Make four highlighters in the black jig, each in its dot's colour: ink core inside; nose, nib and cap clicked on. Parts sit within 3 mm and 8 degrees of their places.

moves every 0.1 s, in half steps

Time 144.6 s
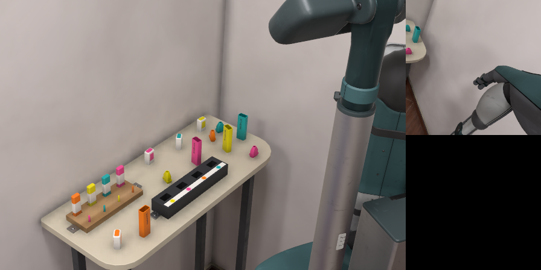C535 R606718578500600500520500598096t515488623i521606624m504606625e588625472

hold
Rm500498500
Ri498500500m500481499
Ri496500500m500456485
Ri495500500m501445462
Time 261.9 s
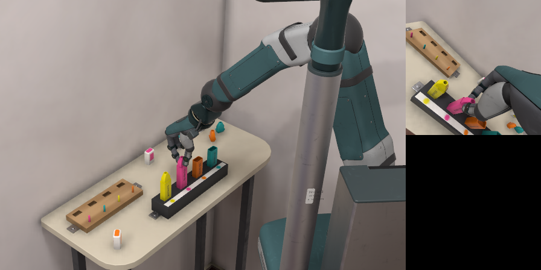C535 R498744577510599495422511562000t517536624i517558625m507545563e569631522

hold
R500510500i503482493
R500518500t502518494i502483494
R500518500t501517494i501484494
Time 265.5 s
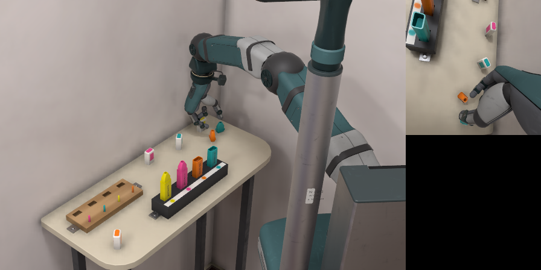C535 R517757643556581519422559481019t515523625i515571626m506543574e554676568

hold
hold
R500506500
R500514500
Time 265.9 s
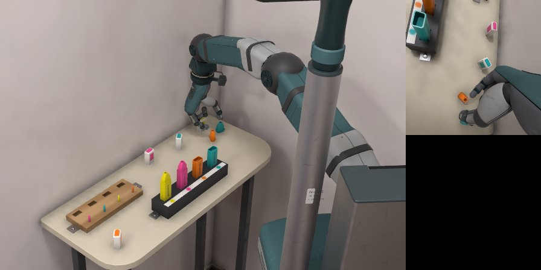C535 R517757643556581520422559481019t515523625i515571626m506543574e554676568

R500526500
R500532500
R500532500
R500530500t500502500i500498500
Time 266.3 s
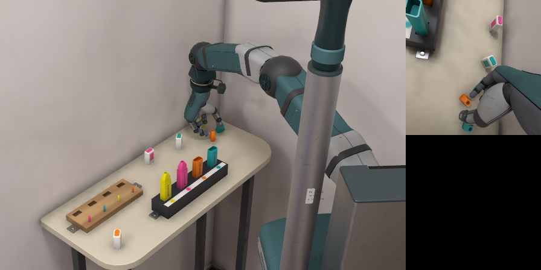C535 R517764643556581520422559481019t515523625i515571626m506543574e553679569

R500524500t500506499i500495499m500500498
R500516500t500502500i500499500m500501500
R500508500t500505499i500496499m500500499
R500506500t500499500i500501500m500500501
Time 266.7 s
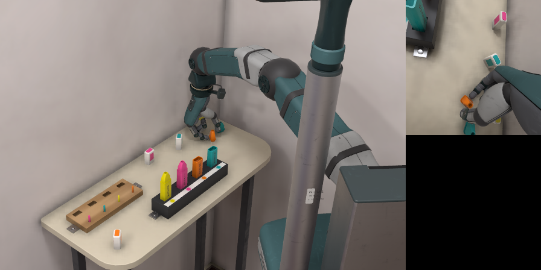C535 R517767643556581520422559481013t515528624i515567625m506544573e553681570

R500504500i500499500
Rt500503500i500497500
hold
Ri500496500
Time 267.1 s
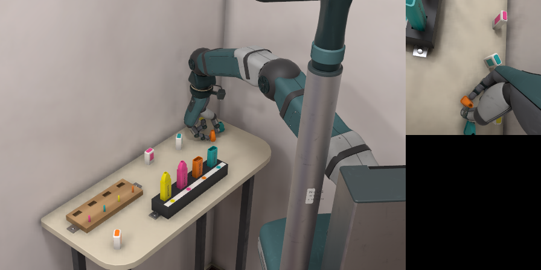C535 R517768643556581520422559481009t516530624i516565625m506543574e553681570

Rt500503500i500497500
Rt500503500i500496500
Rt499503500i500496500
Rt499503500i500496500
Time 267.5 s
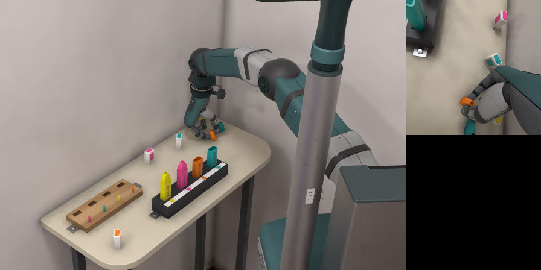C535 R517768643556581520422559481004t515533624i516561625m506543574e553681570

Rt499503500i500496500
Rt500499500i500499500
Rt501503499i501497499m500500499
R500498500m500500497
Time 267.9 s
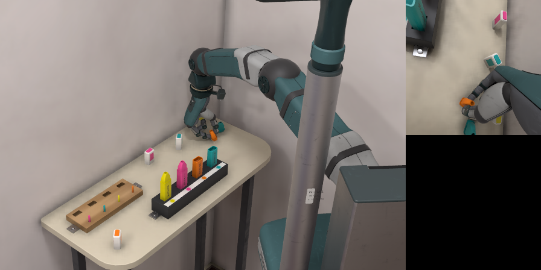C535 R517768643556581520422559481003t515533624i516559625m506543574e553681570

R500492500t501505499i501496499
R500484500m500500497
R502478500i500496499m500500497
R500478500t500503499
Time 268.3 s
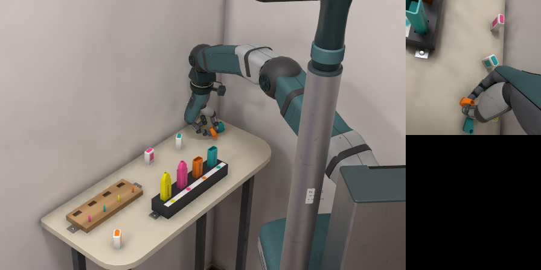C535 R517764643556581520422559481002t515534624i516559625m506544570e553680569

R500482500m500500498
R500488500
hold
hold
hold
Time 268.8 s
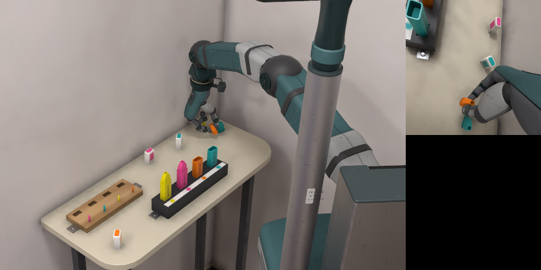C535 R517762643556581520422559481002t515534624i516559625m506544568e553678569

R498496490502506501500t501507498i501493498
R496488476505512505500t501511497i502489496m500500498
R492472447508528508500m500500497
R487460419511542514500t501511497m500500497
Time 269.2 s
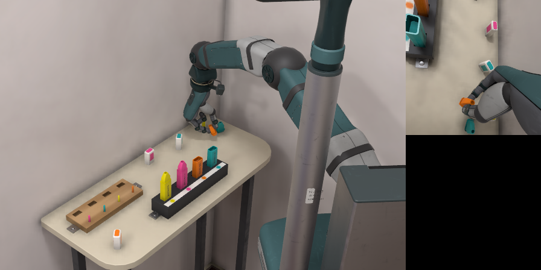C535 R516761639555581518419558488001t515535624i516558625m506544567e554669564

R484450399513552520500m500500497
R484446389512556524500
R484446387508556527500
R486446386507554529500m500501498
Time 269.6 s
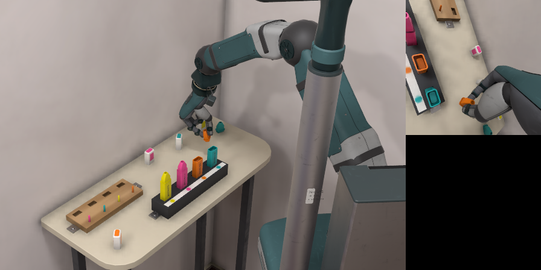C535 R512750617547588506414544525001t515535624i516558625m506544564e561646546

R487450392503550530500
R487456402501544529500
R488466425499534523500
R493476444498524517500
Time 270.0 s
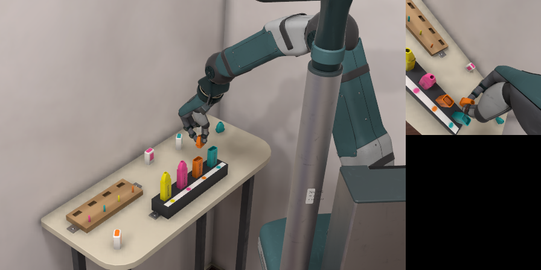C535 R509740596526596496420524556001t515535624i516558625m506545562e570633528

R494486466498514511500
R496492482499506504500
hold
R500500498498502500500
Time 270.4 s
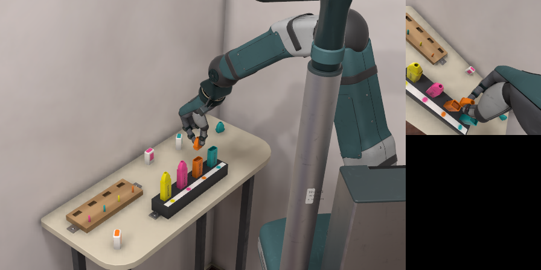C535 R508737589519598493424519562001t515535624i516558625m506545562e572631525

hold
hold
R499510496503500503500
R501520494505500505500
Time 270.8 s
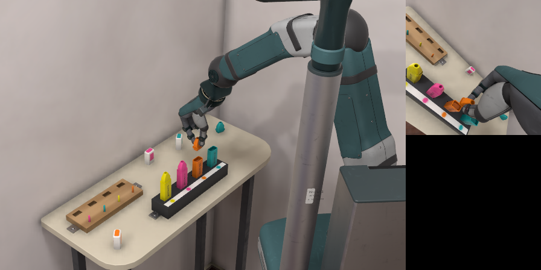C535 R507738589518598493425518563001t515535624i516558625m506545562e572631525

R503528493
R501532496
R500526500
R501516504
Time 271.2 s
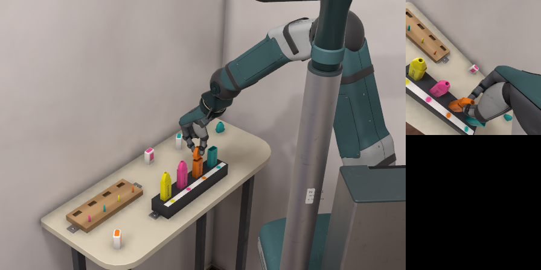C535 R507744588517598495424516563001t515535624i516558625m506545562e571632526

R501510506
R499508504
R499506504
R501506504
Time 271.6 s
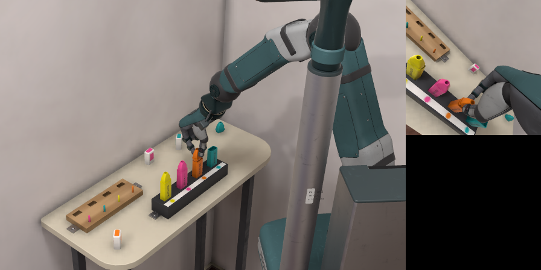C535 R507746589517598495424516563001t515535624i516558625m506545562e569633528

R502508501
R501508498
R500504498
R500502500
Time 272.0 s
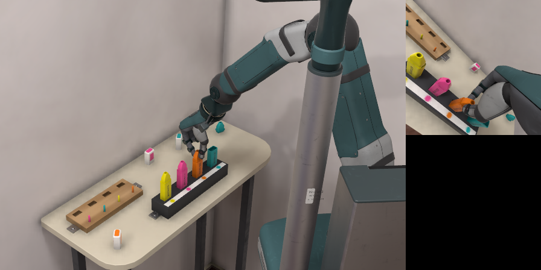C535 R508747589517598495424516563001t515535624i516558625m506545562e569633528

R500502500
hold
hold
Rt502516494i502484494m500500501
R500502500t503519493i503481492
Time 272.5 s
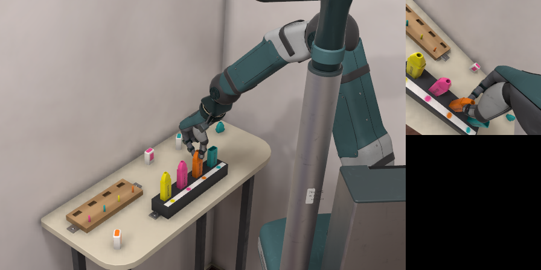C535 R507748589517598495424516563001t515535624i516558625m506545563e569633528

R500506500
R500510500
R502514500m500500499
R502518500
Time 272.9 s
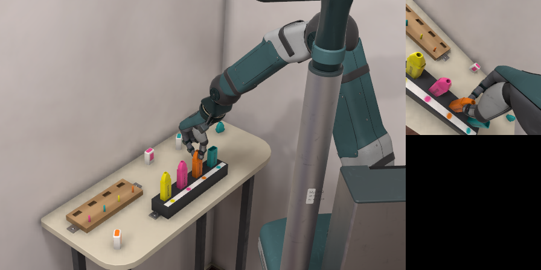C535 R507748589516599495424515563000t515536624i516557625m507545563e569633528

R502518500
R502518500
hold
hold
R501510498
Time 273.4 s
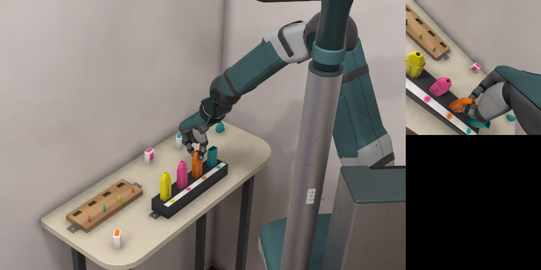C535 R507749590516599495424515563001t515535624i516557624m507545562e568634529

R501502498
R501494498
R502484500
R502480500
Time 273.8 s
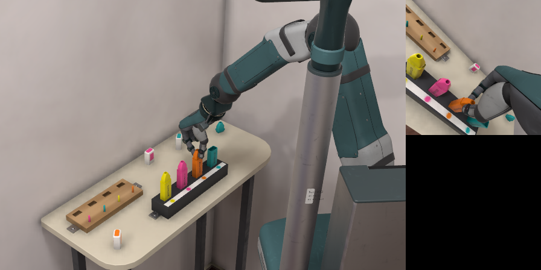C535 R507746589517599495424516563001t516535624i516557624m507545562e569633528

R502484500
R500492500t501520493
hold
hold
hold
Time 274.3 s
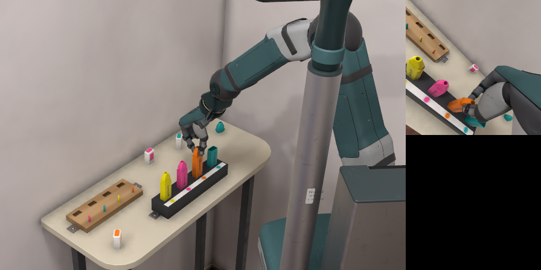C535 R507745589517598495424516563001t516535624i516557625m507545562e570632527

R502508500t501517494i503484494
R502516500t501516494i503485494
R500518500t501515495i502486495
R500514500t500511496i501489496
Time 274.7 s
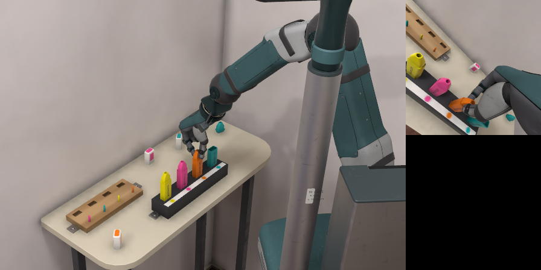C535 R507748589517598495424516563001t515535624i516558625m507545562e569633528

Rt500504499i500496499
Rt500499500i500501500
R500502500t500497500i500503500
Rt500495500i500505500
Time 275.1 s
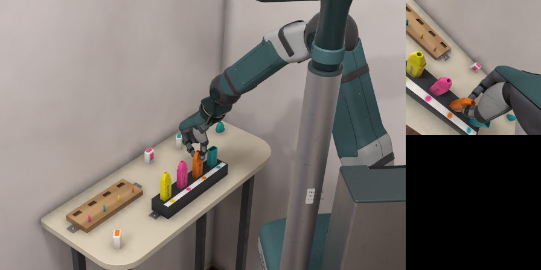C535 R507748589517598495424516563005t515532624i516560625m507545562e569633528

Rt500493500i500508500m500499505
Rt500495500i499506500m500499504
Rm500499507
Rm500500504
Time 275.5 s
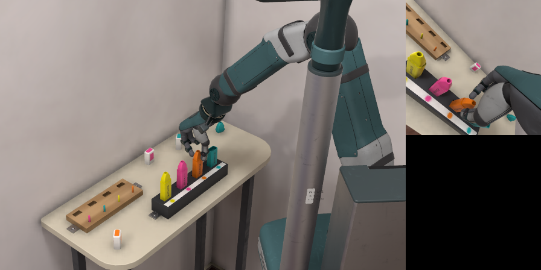C535 R507748589517598495424516563013t515527624i515567625m507543568e568633529

hold
R500498500m500500502
R500490500m500500502
R500478502m500500502
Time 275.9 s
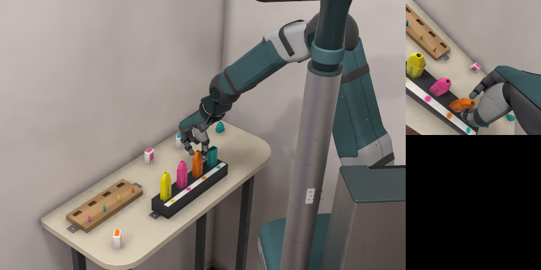C535 R507747589517598495424516563013t515527624i515567625m507543571e569633528

R505454513500502502500m500500502
R510438533502506501500m500500502
R516448566502510501500m500500502
R521472596504512499500m499500502
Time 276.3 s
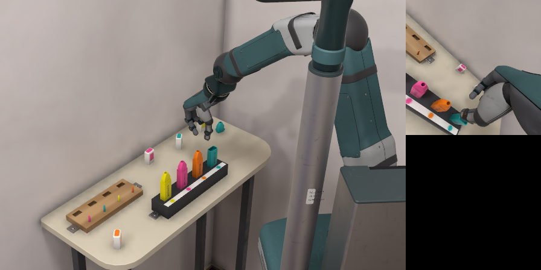C535 R510736599516599496428514568013t515527624i515567625m507543573e572632527

R525508615504512499500
R528532621506512501500
R531546622506512501500
R531550622508510500500
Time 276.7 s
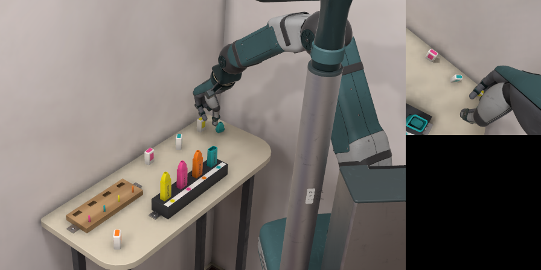C535 R515743625516599497434513574013t515527624i515567625m506543574e569639541

R531552622508510500500
R529550616508508500500
R526546603506506499500
R522538585506506499500
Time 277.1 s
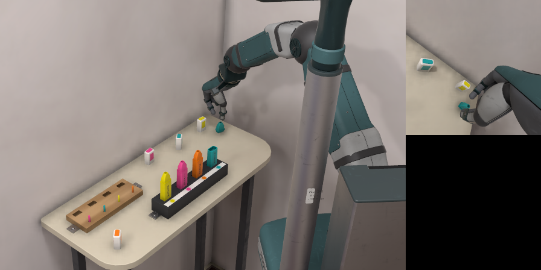C535 R521753648517599500439511578013t515527624i515567625m506543574e566652557

R518532559
R510530535504502501500
R506524515
R503518505
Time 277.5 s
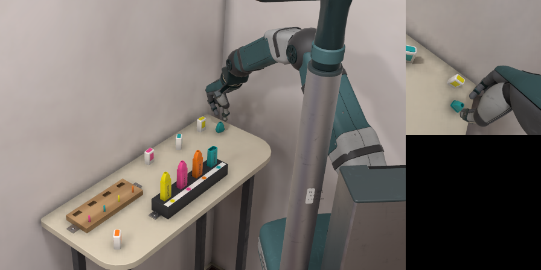C535 R523758654517599502440509580013t515527624i515567625m506543574e566659563

R500510502
R500504500
hold
hold
R500506500
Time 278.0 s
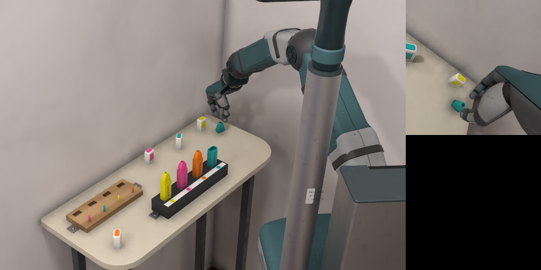C535 R523759655517599502440508580013t515527624i515567625m506543574e566660564

R500514500498502500500
R500522500
R502528500500502502500
R502528500
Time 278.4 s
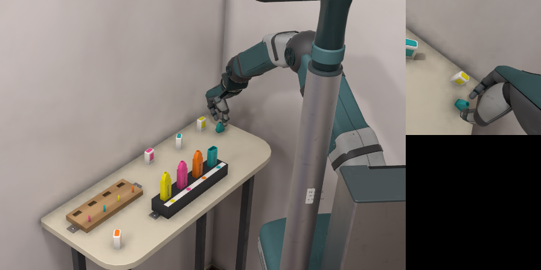C535 R523764655516599501441509580013t515527624i515567625m506543574e565662565

R500526500t500503500i500497500
R500520500t500504500i500498500m500500499
R500512500t500502500i500498500m500501500
Rt500503500i500498500
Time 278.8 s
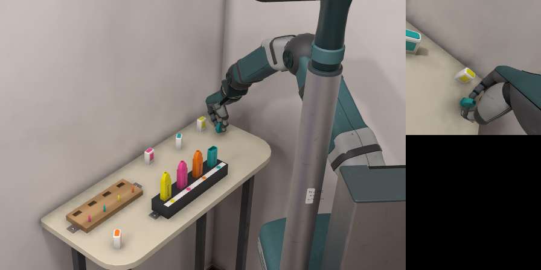C535 R523768655516599501441508581010t515529624i515565625m506543573e565664566

R500502500t500499500i500499500
Rt500503499i500498499
Rt500504500i500497500
hold
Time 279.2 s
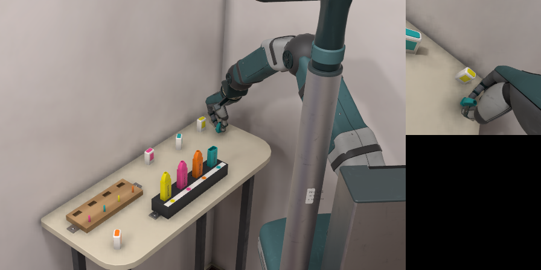C535 R523768655516599502441508580006t515533624i516563625m506544574e565664566

hold
Rt500504500i500496500
Rt500504500
Rt500504500i500500501
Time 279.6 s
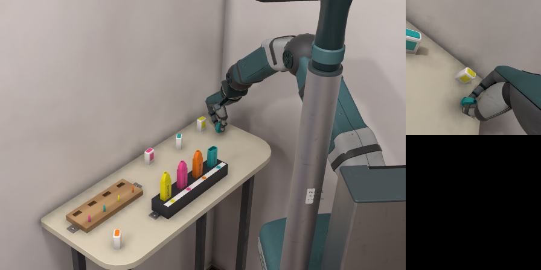C535 R523768655516599502441508581002t515535625i515561626m506544574e565664566

Rt500502499i500497499
R500500500t500502499m500500497
R500496500t500504499i501493498
R500488500t500505499i501495499m500500497
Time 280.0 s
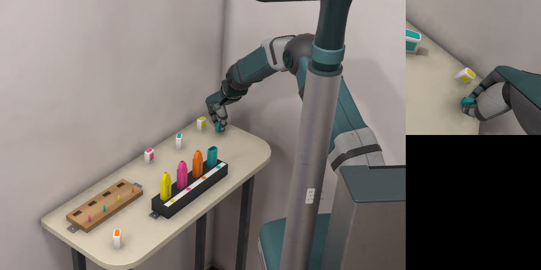C535 R523768655516599502441508580001t515535625i516560625m506544571e565664566

R500480500m500500497
R500478500
R500480500
R502486500
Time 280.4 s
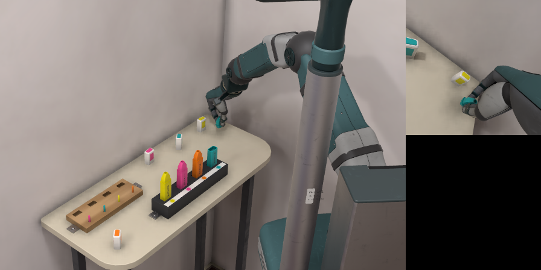C535 R523764655516599502441508580001t515536625i516560626m506544569e565662565

R502492500
hold
hold
hold
R498494492t501509498i501492498m500500499
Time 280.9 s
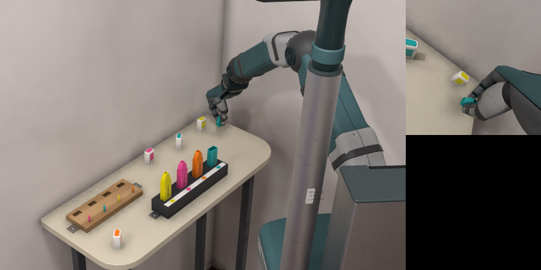C535 R523763654516599502441508581001t515536625i516560626m506544569e566661565

R496488476500498500500t502513496i502488496m500500497
R495474446502494500500
R492462415504490501500i502487496m500500497
R490452396504488501500m500500497
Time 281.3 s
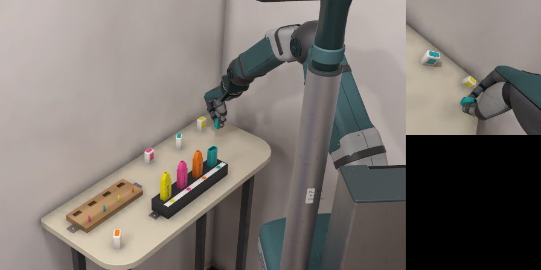C535 R522758644515599504438506578000t515537624i516559626m506544566e567652557

R490448387502488501500
R489448385502486501500
R487448384502484501500m500501498
R486452390502484501500
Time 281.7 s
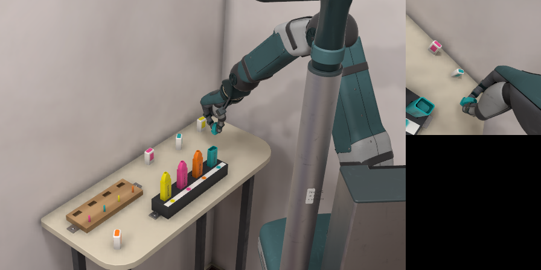C535 R519745617513599510429502570000t515537625i516559626m506545563e571637539

R489456402502486501500
R492466424500488500500
R493476444500492500500
R492486467
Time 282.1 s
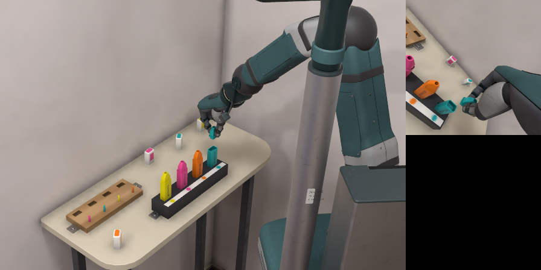C535 R518739602512598513424501565000t515537625i516559626m506545562e576630526

R494494483498498500500
R496498493
hold
hold
hold
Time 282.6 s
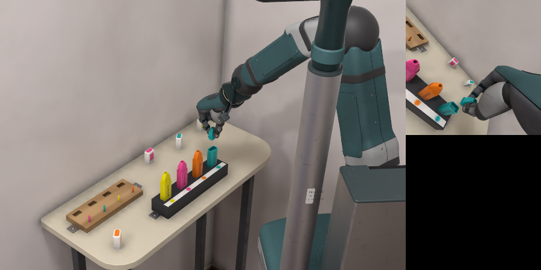C535 R517738601512599512424501565000t515537625i516559626m506545562e577630524

R501510496500498500500
R502520489
R502528491500498500500
R501532496
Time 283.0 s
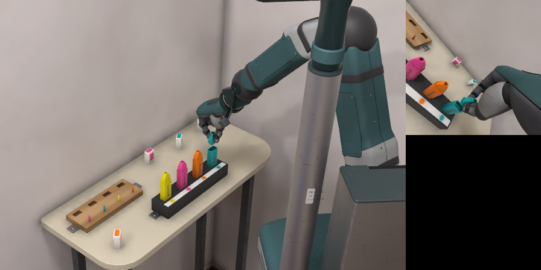C535 R517741600512599512423501564000t515537625i516559626m506545562e576630526

R500526500
R499516504
R500508508
R500508508
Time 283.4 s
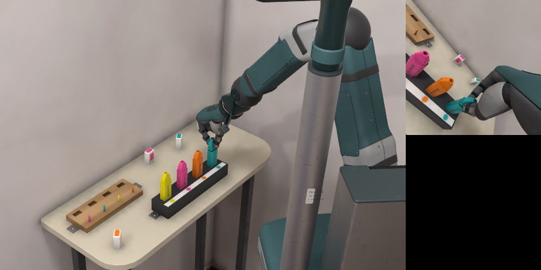C535 R517746600512598513423501564000t515537625i516559626m506545562e574632528

R499508506500502500500
R499506504
R500506502
R502506500
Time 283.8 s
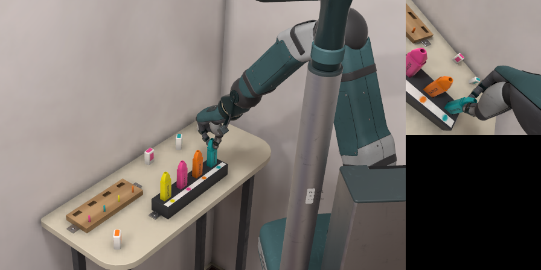C535 R517748601512599512423501564000t515537625i516559626m506545562e573632530

R501506498t503512496
hold
R500502500
hold
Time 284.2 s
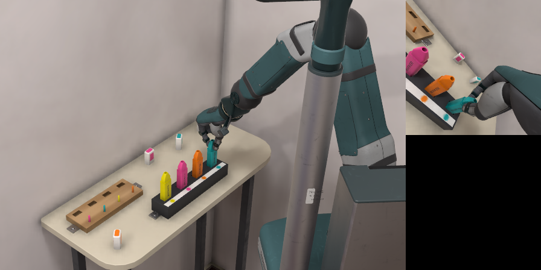C535 R517748601512599512423501564000t516537625i516559626m506545562e573633530

hold
Rt502515495i502485494
Rt502520492i503479491
R502506500t502521492
R502510500
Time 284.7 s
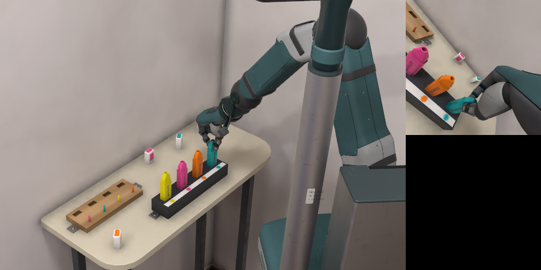C535 R517748601512599512423501564000t516537625i516559625m506545562e573633530

R500514500500500500500t503521492
R500516500
R502518500
R502518500
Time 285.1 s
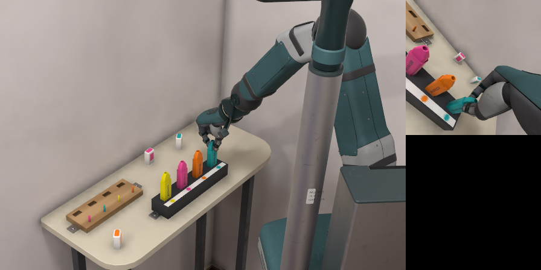C535 R517749601511599513423500564000t516537624i516559625m506545562e572633530

hold
Rt502521492
R502510500
R502504500
R502494500
